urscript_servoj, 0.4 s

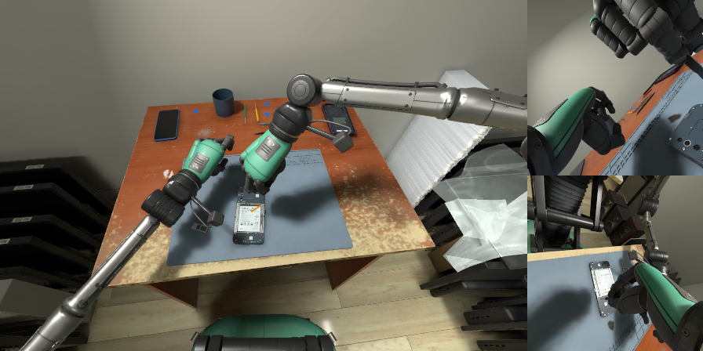R joints 95 32 -98 95 117 -66 -81, 427 -3 845, 12 2 -99, -68 73 -7, 0, tips 13 38 124, 21 48 122, 4 54 123, -9 33 67, -19 34 62. L joints 6 29 -24 111 -5 -8 22, 549 95 824, 73 -26 -63, -52 38 -76, 10, tips 17 -29 107, 18 -65 108, 6 -43 74, -10 -40 66, -21 -40 60. Torso joints 217. Base. Head 0 44. Camera 148 0 1258, 60 0 -80, 0 -100 0
servoj([1.6529, 0.5515, -1.7181, 1.6576, 2.0465, -1.1438, -1.4129]) # right
rq_move(255) # right
set_thumb([0.013, 0.038, 0.124]) # right
set_index([0.021, 0.048, 0.122]) # right
set_middle([0.004, 0.054, 0.123]) # right
set_ring([-0.009, 0.033, 0.067]) # right
set_little([-0.019, 0.034, 0.062]) # right
servoj([0.1013, 0.5118, -0.4125, 1.9356, -0.0847, -0.1465, 0.3801]) # left
rq_move(227) # left
set_thumb([0.017, -0.029, 0.107]) # left
set_index([0.018, -0.065, 0.108]) # left
set_middle([0.006, -0.043, 0.074]) # left
set_ring([-0.010, -0.040, 0.066]) # left
set_little([-0.021, -0.040, 0.060]) # left
set_torso([0.217])
set_base([0.000, 0.000, 0.0000])
set_head([0.0025, 0.7664])

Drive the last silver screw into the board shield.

servoj([1.6541, 0.5608, -1.7214, 1.6739, 2.0360, -1.1200, -1.3737]) # right
rq_move(254) # right
set_thumb([0.011, 0.046, 0.122]) # right
set_index([0.020, 0.047, 0.122]) # right
set_middle([0.005, 0.049, 0.120]) # right
set_little([-0.018, 0.034, 0.063]) # right
rq_move(228) # left
set_thumb([0.017, -0.028, 0.107]) # left
set_ring([-0.010, -0.040, 0.065]) # left
set_base([0.000, 0.000, 0.0003])
set_head([0.0038, 0.7662])
